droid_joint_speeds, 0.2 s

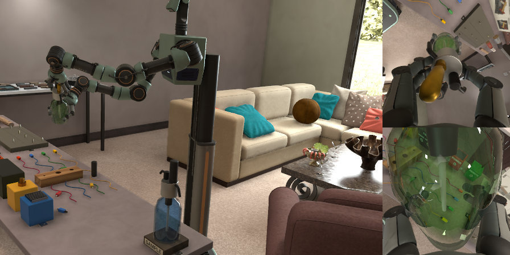R joints 27 -7 78 27 -67 21, 686 -61 234, 55 53 -64, 82 -48 31, 66, tips 0 -43 144, 12 39 146, -12 42 146. L joints 64 -8 45 36 -102 166, 676 15 377, -2 -62 -78, 87 -40 30, 46, tips 0 34 145, 12 -29 146, -12 -29 146. Torso joints 917. Base. Camera 637 1938 720, -32 -91 -26, -95 31 7

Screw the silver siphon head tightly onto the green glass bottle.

[0.00, 0.00, -0.01, 0.00, 0.00, 0.00, 0.59, 0.000, 0.000, 0.000, 0.000, 0.000, 0.000, 0.000, 0.000, 0.000, 0.07, -0.09, -0.08, -0.27, -0.02, 0.02, 0.75, 0.000, 0.000, 0.000, 0.000, 0.000, 0.000, 0.000, 0.000, 0.000, 0.000, 0.000, 0.000, 0.00]
